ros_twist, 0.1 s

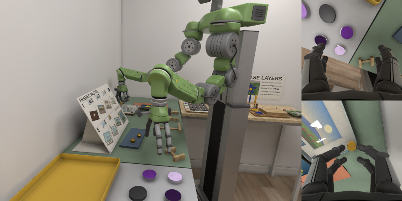R 537 -531 52, -5 -5 -100, 78 -63 0, 30, tips 18 -23 147, 18 23 146, -18 21 146, -18 -21 146. L 411 392 140, 0 0 -100, 17 -98 0, 126, tips 18 74 147, 18 -74 147, -18 -74 147, -18 74 147. Base. Camera 549 1036 478, -16 -95 -26, -99 15 4

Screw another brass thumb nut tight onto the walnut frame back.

right_twist: {linear: {x: 0.000, y: 0.000, z: 0.000}, angular: {x: 0.00, y: 0.00, z: 0.00}}
right_gripper: {position: 0.030}
right_thumb: {thumb_x: 0.000, thumb_y: 0.012, thumb_z: -0.001}
right_index: {index_x: 0.000, index_y: 0.000, index_z: 0.000}
right_middle: {middle_x: 0.000, middle_y: 0.000, middle_z: 0.000}
right_ring: {ring_x: 0.000, ring_y: 0.000, ring_z: 0.000}
left_twist: {linear: {x: 0.000, y: 0.000, z: 0.000}, angular: {x: 0.00, y: 0.00, z: 0.00}}
left_gripper: {position: 0.126}
left_thumb: {thumb_x: 0.000, thumb_y: 0.000, thumb_z: 0.000}
left_index: {index_x: 0.000, index_y: 0.000, index_z: 0.000}
left_middle: {middle_x: 0.000, middle_y: 0.000, middle_z: 0.000}
left_ring: {ring_x: 0.000, ring_y: 0.000, ring_z: 0.000}
cmd_vel: {linear: {x: 0.000, y: 0.000}, angular: {z: 0.00}}
